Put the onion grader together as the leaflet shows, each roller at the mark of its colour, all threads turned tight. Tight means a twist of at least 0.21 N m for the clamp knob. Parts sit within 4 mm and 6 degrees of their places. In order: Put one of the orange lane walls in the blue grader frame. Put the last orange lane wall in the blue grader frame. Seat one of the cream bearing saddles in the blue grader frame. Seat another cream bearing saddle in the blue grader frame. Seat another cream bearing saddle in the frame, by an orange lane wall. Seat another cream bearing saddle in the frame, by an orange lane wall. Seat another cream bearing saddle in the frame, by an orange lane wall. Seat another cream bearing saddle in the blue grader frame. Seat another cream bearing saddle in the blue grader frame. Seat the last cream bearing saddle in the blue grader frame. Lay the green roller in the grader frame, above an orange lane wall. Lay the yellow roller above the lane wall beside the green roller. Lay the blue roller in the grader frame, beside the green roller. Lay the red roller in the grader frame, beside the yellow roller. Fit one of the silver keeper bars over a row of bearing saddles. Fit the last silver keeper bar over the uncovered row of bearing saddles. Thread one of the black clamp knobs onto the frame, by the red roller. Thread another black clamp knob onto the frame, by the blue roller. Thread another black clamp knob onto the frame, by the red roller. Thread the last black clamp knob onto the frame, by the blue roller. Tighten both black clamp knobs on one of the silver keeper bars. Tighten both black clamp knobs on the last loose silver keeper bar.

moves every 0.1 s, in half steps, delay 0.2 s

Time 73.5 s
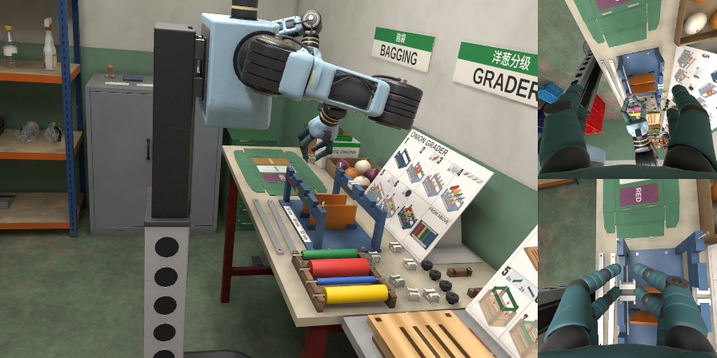C520 R541609599475586545596517523014t519485631i519515631m481516631r481484631e572549500 L542567643500592461600500500112t519566631i519434631m481434631r481566631e468539664

R484542520r500507497
R494526506
R497512502
Rm500492497
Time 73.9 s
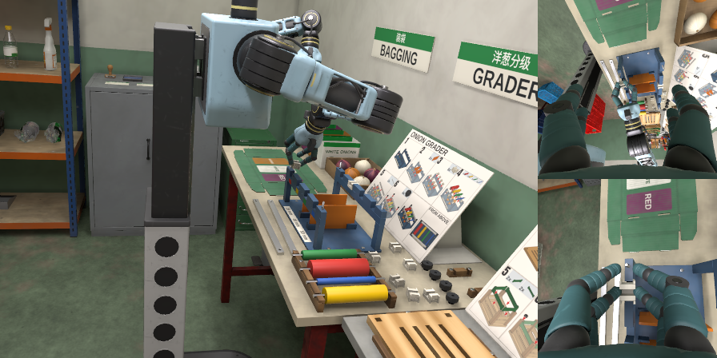C520 R537616605474585546596517523014t519485631i519515631m481516631r481484631e568554506 L541567643500592461600500500112t519566631i519434631m481434631r481566631e468539664

hold
hold
hold
hold
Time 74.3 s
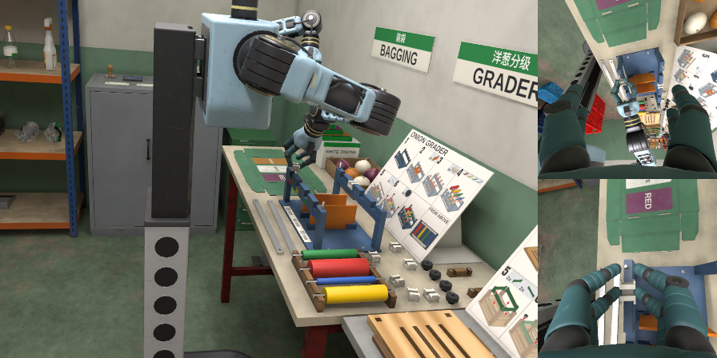C520 R536617605474585546596517523014t519485631i519515631m481516631r481484631e568554507 L541567643500592461600500500112t519566631i519434631m481434631r481566631e468539664

Rr500508497
Rm500492497
R500500496
Rr500508498
Rr500509498
R498498497m500491497
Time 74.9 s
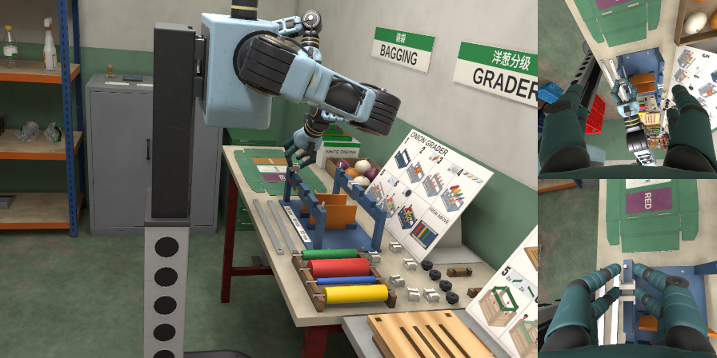C520 R537618605474585546596517523014t519485631i519515631m481516631r481484631e568554506 L542567643500592461600500500112t519566631i519434631m481434631r481566631e468539664

hold
R498498497
hold
R500500496501500502500
